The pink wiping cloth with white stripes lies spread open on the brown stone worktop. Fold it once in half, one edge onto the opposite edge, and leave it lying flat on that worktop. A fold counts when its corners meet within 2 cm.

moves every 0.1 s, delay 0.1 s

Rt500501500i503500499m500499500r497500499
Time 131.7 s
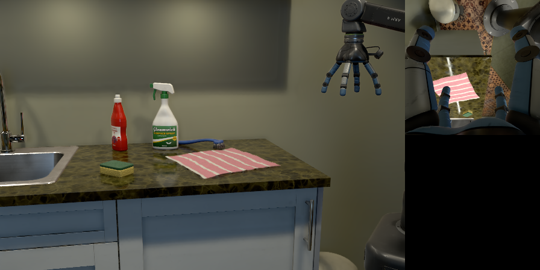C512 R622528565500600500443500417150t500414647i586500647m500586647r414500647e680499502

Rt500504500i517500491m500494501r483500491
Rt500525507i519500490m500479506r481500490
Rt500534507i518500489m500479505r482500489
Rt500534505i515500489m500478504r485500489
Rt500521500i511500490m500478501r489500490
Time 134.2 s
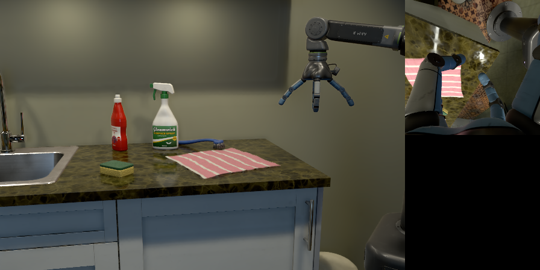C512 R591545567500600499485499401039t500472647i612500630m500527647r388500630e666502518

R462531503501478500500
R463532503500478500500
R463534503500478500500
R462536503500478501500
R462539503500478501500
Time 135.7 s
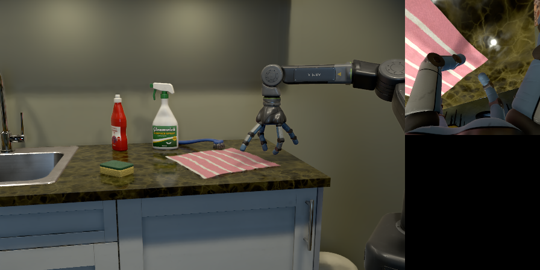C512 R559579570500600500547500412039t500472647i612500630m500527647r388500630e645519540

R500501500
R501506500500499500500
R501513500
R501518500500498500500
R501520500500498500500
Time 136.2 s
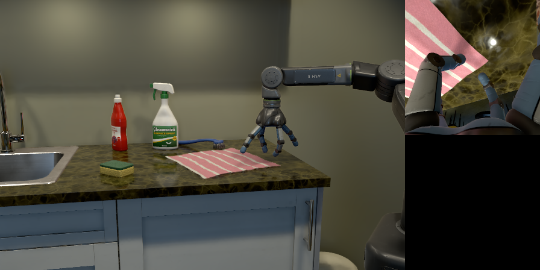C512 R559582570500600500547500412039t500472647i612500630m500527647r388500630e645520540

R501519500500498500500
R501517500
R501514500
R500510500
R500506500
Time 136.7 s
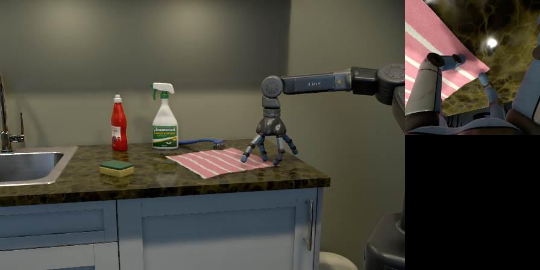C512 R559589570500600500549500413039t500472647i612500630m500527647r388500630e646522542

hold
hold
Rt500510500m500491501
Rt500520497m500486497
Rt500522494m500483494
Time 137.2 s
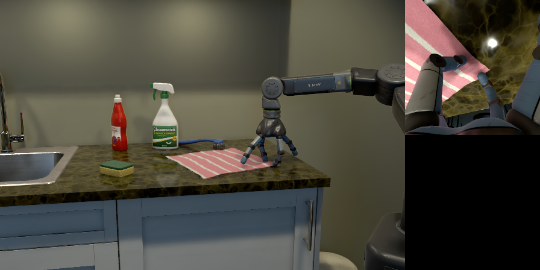C512 R559590569500600500549500413021t500482646i612500630m500520646r388500630e646523542

Rt500524489m500483491
Rt500518491m500484492
Rm500485493
Rm500485492
hold
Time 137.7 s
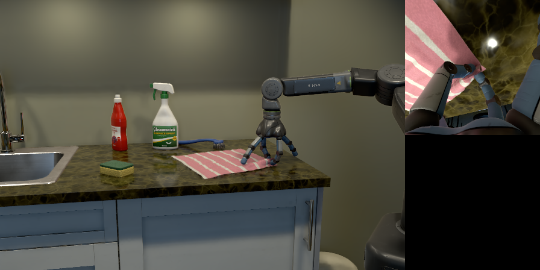C512 R559590569500600500549500413000t500496643i612500630m500512643r388500630e646523542

Rm500484491
hold
hold
R507495497
R516491494
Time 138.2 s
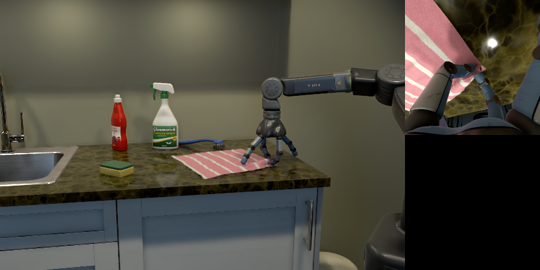C512 R559590569500600500549500413000t500497643i612500630m500512643r388500630e646523542

R528487490
R536486487
R542482485
R542476484
R530465491500499500500
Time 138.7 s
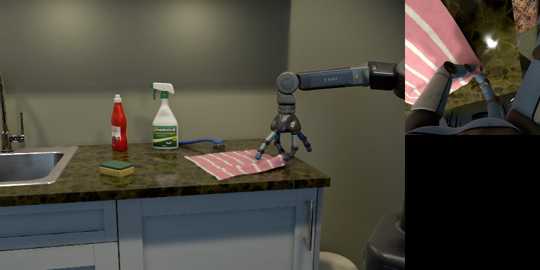C512 R572584565500600500549500413000t500497643i612500630m500512643r388500630e658518538

R515457500
R495455513
R481459523
R470467531
R465473535
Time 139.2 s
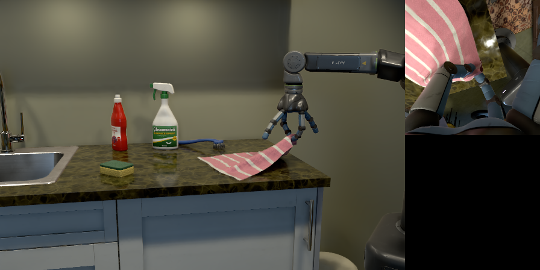C512 R574567568499600500550500413000t500497643i612500630m500512643r388500630e661513533

R465480537
R466485536
R470490533
R475493527
R484496517
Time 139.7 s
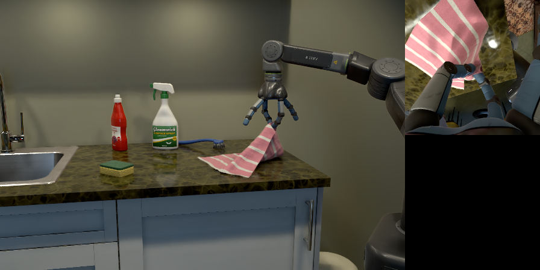C512 R560559583500600500550500413000t500497643i612500630m500512643r388500630e639518539

R493498508
hold
R500500501
hold
hold
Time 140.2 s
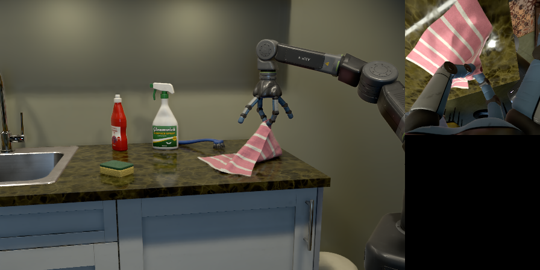C512 R557558586500600500550500413000t500497643i612500630m500512643r388500630e632521539

R503506505
R506512510500501500500
R510520516500503500500
R512525519500504500500
R514531523500506500500
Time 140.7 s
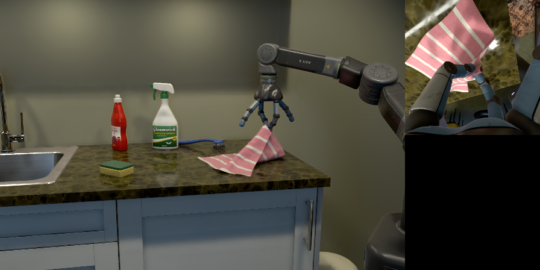C512 R559563589500600500548500412000t500497643i612500630m500512643r388500630e634522541

R514536524500507500500
R513539522500507500500
R512540519500506500500
R509537515500505500500
R507533512500504500500
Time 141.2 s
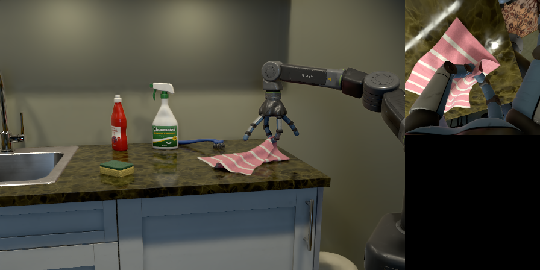C512 R565578599500600500540500408000t500497643i612500630m500512643r388500630e638528545

R505526508e504507504
R503521506
R502513503
hold
hold
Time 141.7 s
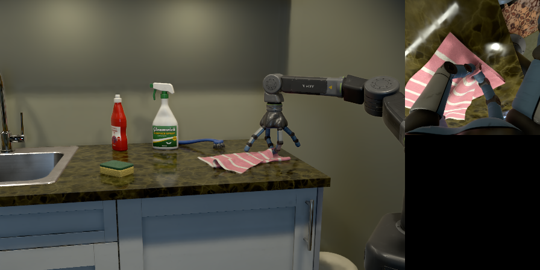C512 R567588602500600500537500407000t500497643i612500630m500512643r388500630e640532547

hold
hold
hold
hold
hold
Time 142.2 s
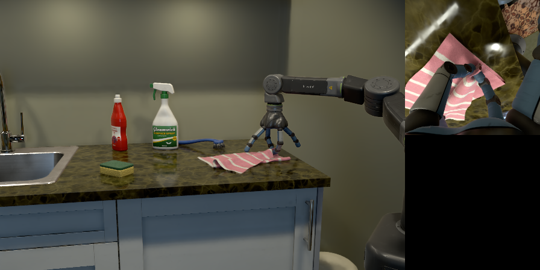C512 R567588602500600500537500407000t500497643i612500630m500512643r388500630e640532547

Rt500484502m500513503
hold
Rt500481503
Rt500487503m500508502
hold
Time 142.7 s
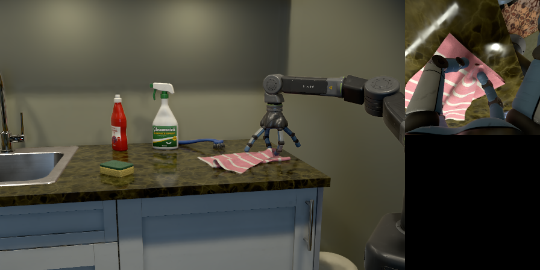C512 R567588602500600500537500407029t500479645i612500630m500524646r388500630e640532547

hold
Rt500498500
hold
hold
hold
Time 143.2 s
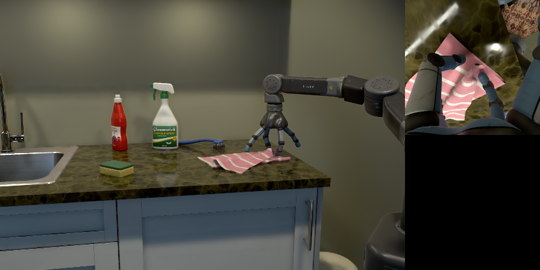C512 R567588602500600500537500407038t500472647i612500630m500527647r388500630e640532547

R497501508
R494502516
R490502523
R489501525
R489500525502500501500
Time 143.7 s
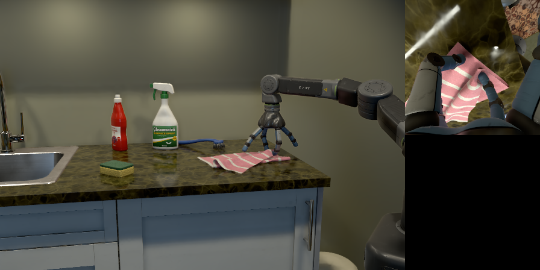C512 R565589607500600500537500407038t500472647i612500630m500527647r388500630e635535548

R491499525505500502500
R492493521507500503500
R494485515506500504500
R494476502504499503500
R495470488502498501500
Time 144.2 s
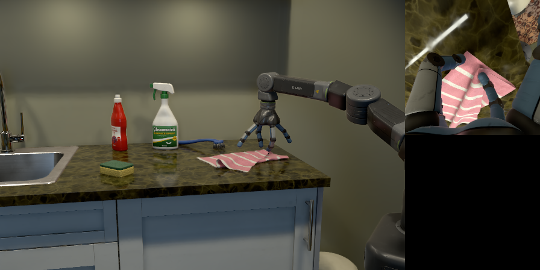C512 R561586616496600506537507408039t500472647i612500630m500527647r388500630e626538548

R490468471499493499500
R485468459498489497500e501478490
R477474450497485497500e498479489
R473480445498482497500
R470489443497480498500
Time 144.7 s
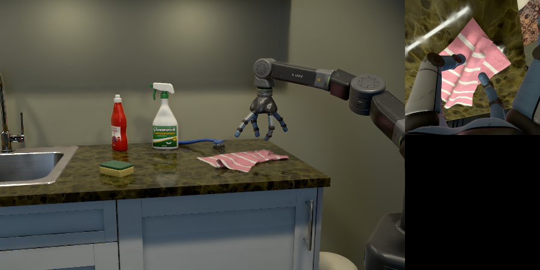C512 R554572599498600504552505415039t500472647i612500630m500527647r388500630e627529543

R469494442498479498500
R469500442498479499500
R469505441499479499500e494493494
R470510442498479499500e493495495
R471513442498480499500
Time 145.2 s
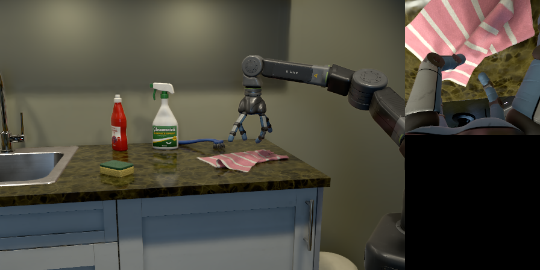C512 R542572577499600502574502433039t500472647i612500630m500527647r388500630e626526542

R473515445498483499500
R475516449499486500500
R478514456499490500500
R483512466
R489508478
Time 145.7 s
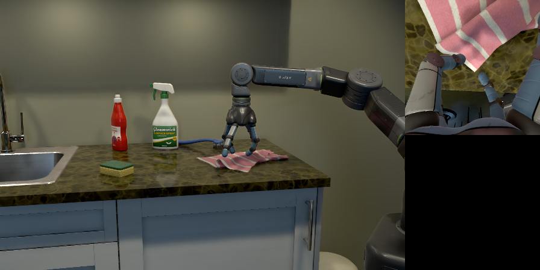C512 R531578555500600500587500451039t500472647i612500630m500527647r388500630e621526540

hold
R499501498500500500500
hold
hold
hold
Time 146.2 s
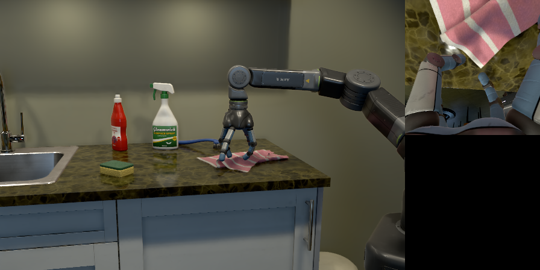C512 R529580551500600500587500452039t500472647i612500630m500527647r388500630e620527540

hold
R502506500500497500500
R505513501500493500500
R506519501500490500500
R506520502500489500500
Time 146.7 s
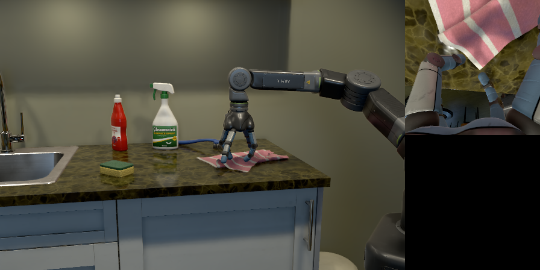C512 R530582551500600500590500456039t500472647i612500630m500527647r388500630e620527540

R504518501500492500500
R503516501500495500500
R501513500
R500510500
R500506500
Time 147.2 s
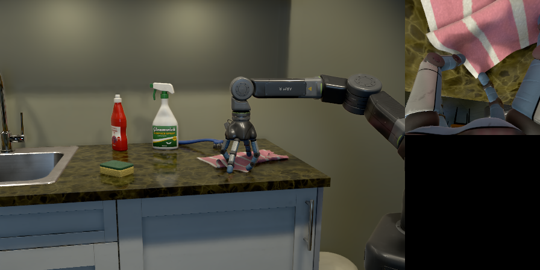C512 R531589551500600500593500464039t500472647i612500630m500527647r388500630e623530543

hold
hold
Rt500510500m500491501
Rt500519497m500486496
Rt500522494m500483493
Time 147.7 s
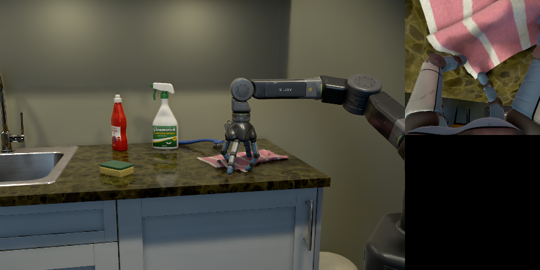C512 R531589551500600500593500464028t500478647i612500630m500522647r388500630e623530543

Rt500523490m500483491
Rt500519491m500485493
Rm500486493
hold
hold
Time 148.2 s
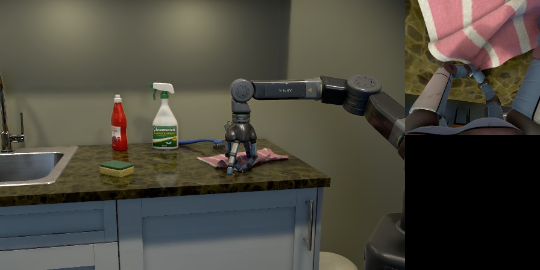C512 R531590551500600500593500464000t500497643i612500630m500512643r388500630e623531543

hold
hold
hold
R498491504500504500500
R495481508501508501500
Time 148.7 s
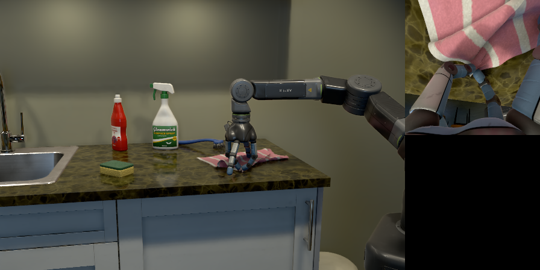C512 R531590551500600500593500464000t500497643i612500630m500512643r388500630e623531543

R491471513501514501500
R489467515501518502500
R487467518501521502500
R486470522501522503500
R482475526501522503500
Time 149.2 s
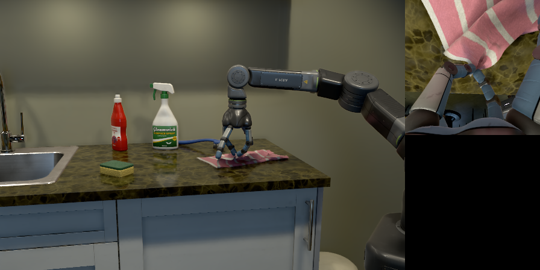C512 R527578557498600501583503444000t500497643i612500630m500512643r388500630e619528540

R480481530501522503500
R479488531501520503500
R480494529501516502500
R486499520501510501500
hold
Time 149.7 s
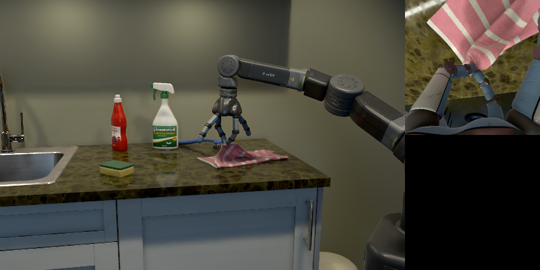C512 R519571570495600503562506422000t500497643i612500630m500512643r388500630e606530535

hold
R500500500
hold
R499500501501500501500
R495505504502502502500
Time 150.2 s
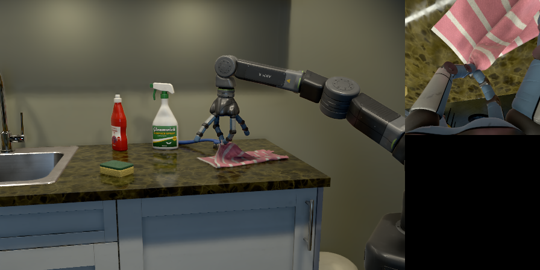C512 R518572571495600504561506421000t500497643i612500630m500512643r388500630e603532534

R490511509503504504500
R483520514503508506500e496507501
R480525517503510507500
R479528516503511507500
R482527514503510507500
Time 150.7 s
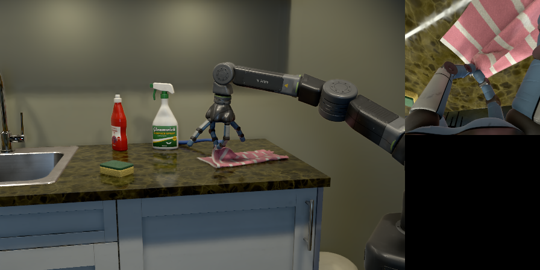C512 R512578576488599509553513416000t500497643i612500630m501512643r388500630e602534534

R485524511503507505500
R489519509502504504500
R493512505
hold
hold
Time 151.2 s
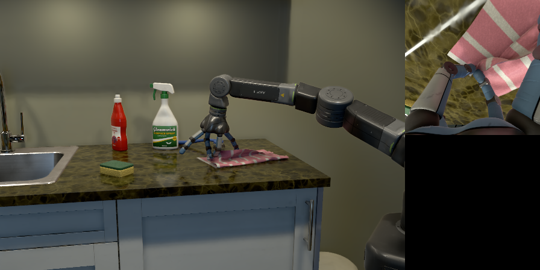C512 R507587580483598513544519412000t500497643i612500630m501512643r388500630e600539535

R500500500
hold
hold
Rt500494502m499507504
Rt500484502m499514504
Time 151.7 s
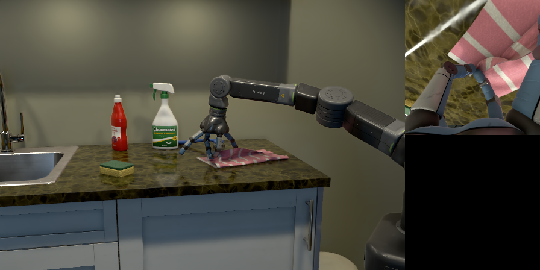C512 R507587580483598513544519412000t500497643i612500630m500512643r388500630e600539535

Rt500484502
Rt500482502m500511501
hold
Rt500493501
hold
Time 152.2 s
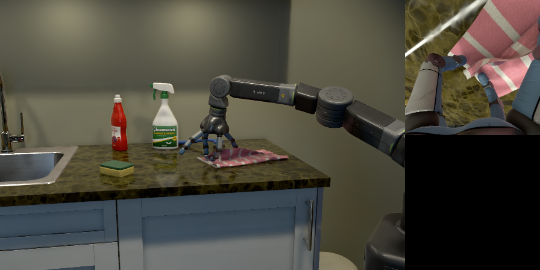C512 R507587580483598513544519412037t500474646i612500630m500527646r388500630e600539535

hold
hold
hold
hold
R496500507502500502500
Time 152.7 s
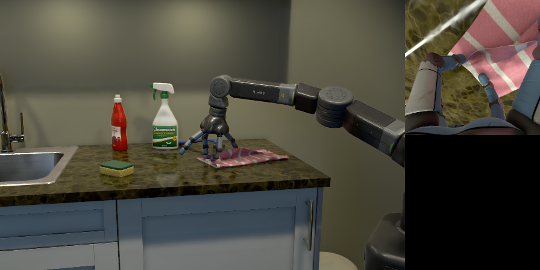C512 R507587580483598513544519412039t500472646i612500630m500528646r388500630e600539535

R492500515505500505500
R489500522508500507500
R488499524510500508500
R488498524511500508500
R488497523511501507500
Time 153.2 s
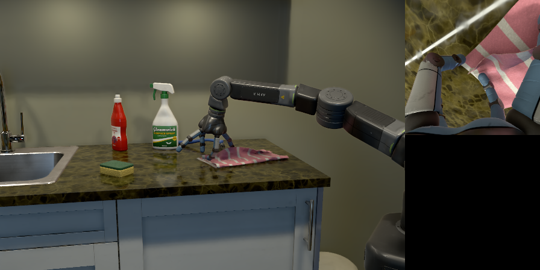C512 R503587587476595521543530415039t500472646i612500630m500528646r388500630e600540536

R490495520509501508500
R492491515507500509500
R499482509e513489503
R505474502501499503500
R519467498497500498500
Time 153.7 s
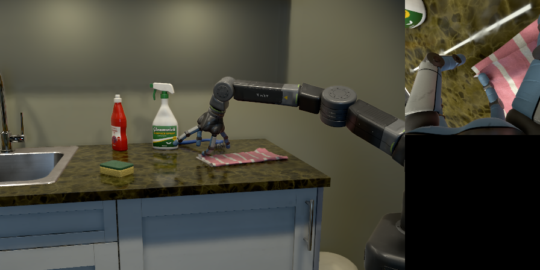C512 R499583595466589532538544419039t500472646i612500630m500528646r388500630e603539538

R533468496493500494500
R548473499489500490500
R557483501487499487500
R563493503486499486500
R564502503485499485500
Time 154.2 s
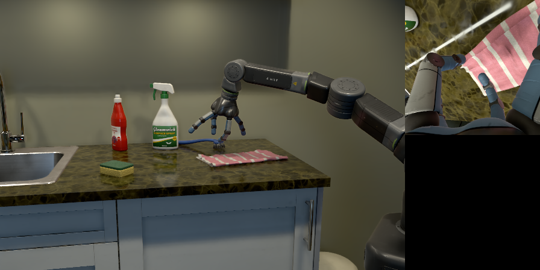C512 R516571594476595520543529414039t500472646i612500630m500528646r388500630e609532538

R562510503486499485500e516500508
R556514502487500485500e513502507
R548515502490500487500e514501506
R538513501493500490500
R524508500496500494500
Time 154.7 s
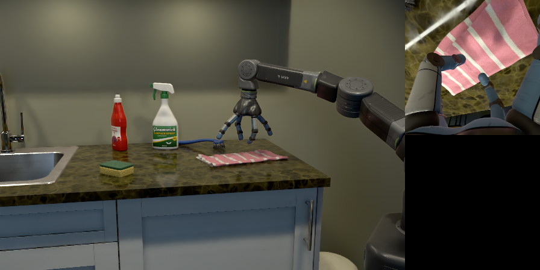C512 R541576595496600502547504412039t500472646i612500630m500528646r388500630e617532542

hold
hold
hold
hold
Rm500491501
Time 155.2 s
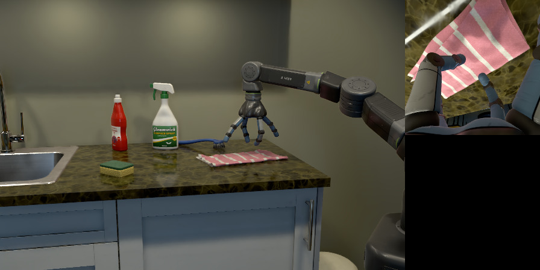C512 R546577594500600500547500412039t500472646i612500630m500528646r388500630e619532543

hold
Rm500491501
Rm500491500
Rm500491500
Rm500490499
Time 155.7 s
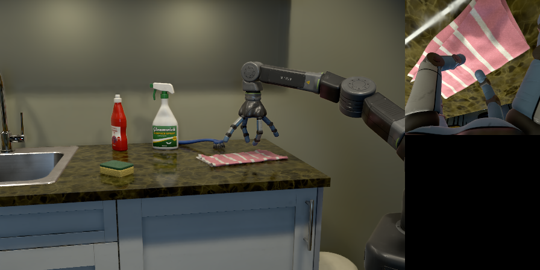C512 R546577594500600500547500412028t500472646i612500630m500516648r388500630e619532543

hold
hold
hold
R491500499501500501500
R480500497503500502500
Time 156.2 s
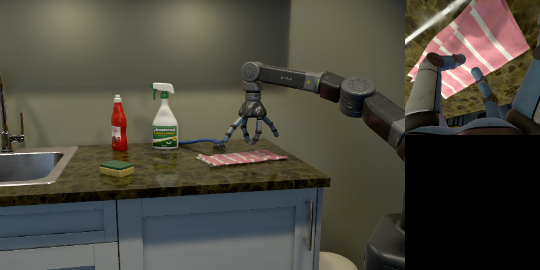C512 R546577594500600500547500412019t500473646i612500630m500508647r388500630e619532543

R466500495506501504500
R458500493508501505500
R450500492511502507500
R444501490513502509500
R441503490515503511500
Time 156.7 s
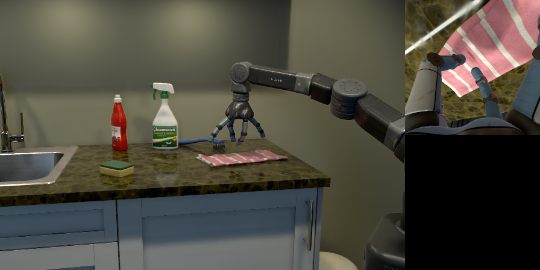C512 R530577592493599510545512412019t500473646i612500630m500508647r388500630e612533540

R440505490515502511500
R444506491513502510500
R449507491511502509500e476505486
R460509493508502507500
R469510495506501505500
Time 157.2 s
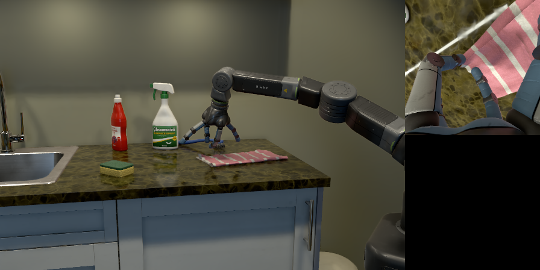C512 R505579589480593529538535415019t500473646i612500630m500508647r388500630e602535535

R482508498
R491504499502500501500
hold
hold
hold
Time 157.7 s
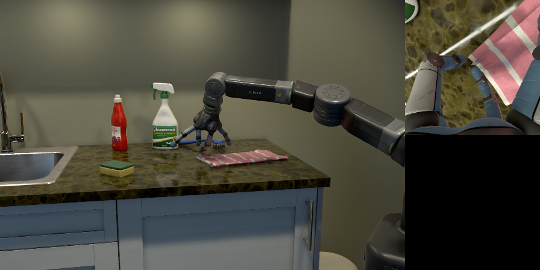C512 R499582588477591533537540416019t500473646i612500630m500508647r388500630e597537532

hold
hold
R501506500499500500500
R502512499498500499500
R503516499497500499500
